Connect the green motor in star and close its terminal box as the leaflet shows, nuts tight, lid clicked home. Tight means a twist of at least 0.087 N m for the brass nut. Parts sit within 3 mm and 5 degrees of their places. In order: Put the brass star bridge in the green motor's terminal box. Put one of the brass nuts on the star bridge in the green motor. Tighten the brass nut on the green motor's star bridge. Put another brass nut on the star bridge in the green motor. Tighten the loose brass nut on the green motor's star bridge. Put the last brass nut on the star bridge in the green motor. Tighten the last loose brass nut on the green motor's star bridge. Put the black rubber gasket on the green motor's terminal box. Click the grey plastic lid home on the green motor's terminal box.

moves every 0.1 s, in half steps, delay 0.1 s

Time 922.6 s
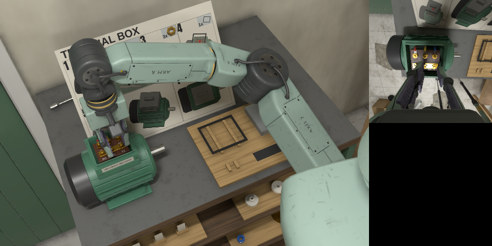C551 R447700399499600500591501542021e528675419

hold
R504500502
hold
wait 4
R500504500500498500500
R498510501
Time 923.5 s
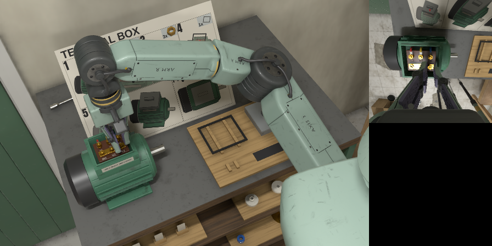C551 R448700400499600500591501542013e529675419

R499512503500498500500
R500510500
R500508500
R500506500
hold
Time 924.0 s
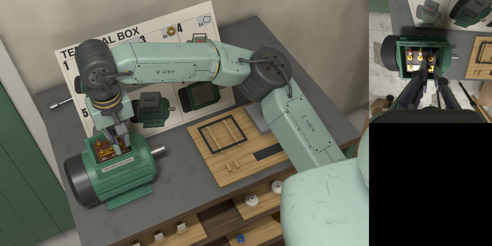C551 R448703400499600500590501543013e529676420

R499502498500500500487
hold
hold
hold
hold
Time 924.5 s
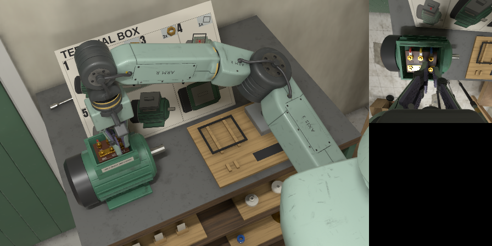C551 R448703400499600500590501544010e529676420

hold
R500502500499502498500
R500502500499516498500
R500502500500532500500
R500502500500540500500
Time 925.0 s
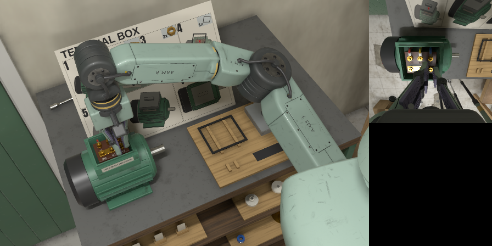C551 R447703400500600500594500533009e529676420

R500502500500538500500
R500502500502524499500
R500502500502510499500
hold
hold
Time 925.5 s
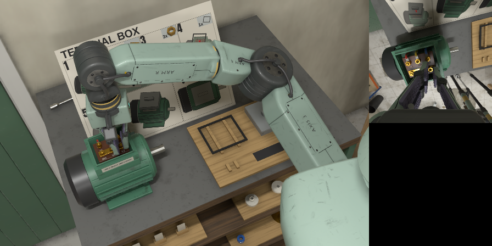C551 R447703400500600501599500516009e529674419

R501500502500502500514
R501500502500502500504
R501498502
R500496500
R500490500
R499482498
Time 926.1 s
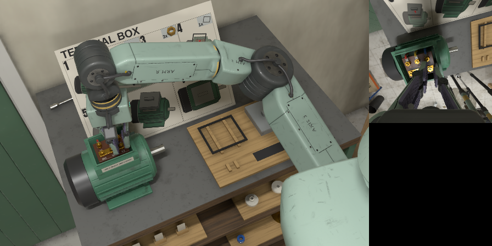C551 R448702400500600501599500515014e529674419

R499482498
R500490500
hold
hold
hold
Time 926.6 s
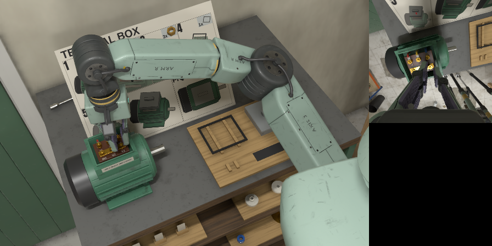C551 R448699400500600501599500515014e529673418

R509498506500498500540
R521496512500498500540
R539492524500496500540
R557488536500494500540
R572486545499492498540
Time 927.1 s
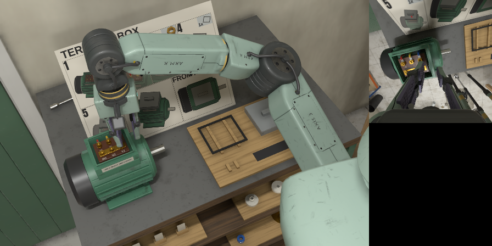C551 R457697406499600501598500519042e537673422

R581490551499492498540
R583502550500492500540e584506527
R582516545500490500540e592502521
R577530542499490498540e587514520
R576544540499492498540e582526521
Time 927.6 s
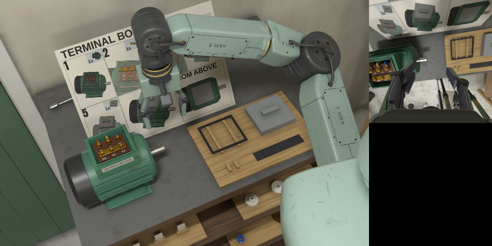C551 R477700417499600501596501526082e560675429

R575558538499492498534e590518511
R573566535499492498500e591520505
R573568532499492498500e585530504
R570568532500490500500e587520496
R568568531500490500500e582520492
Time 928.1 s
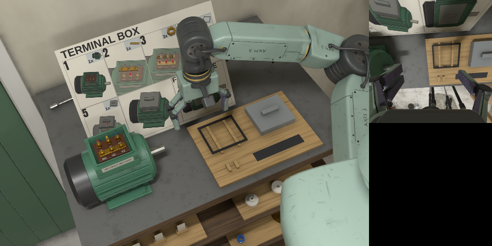C551 R497717427499600500594501534116e584681431

R558562528500492500500e566528494
R540556519499494498500e543532499
R521548510
R509536503502498499500
R503522501
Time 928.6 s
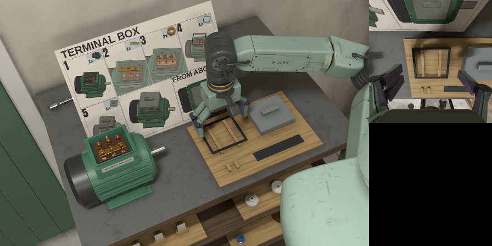C551 R506731431500600500592500539116e595688430

R500510500500498500500
hold
hold
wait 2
R499510503500500500497
R499522503
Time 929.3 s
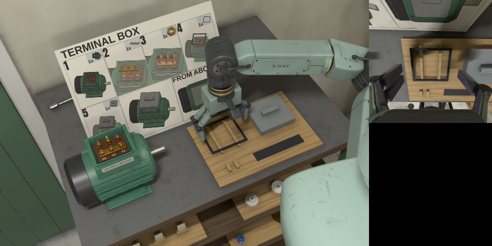C551 R506733431500600500592500540116e595689430

R501530502
R501532502
R500528500
R500520500
R500512500
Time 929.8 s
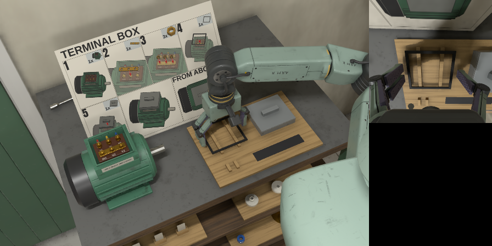C551 R506741432500600500592500540113e596693431

hold
hold
R500498500500500500488
hold
R500500500
hold
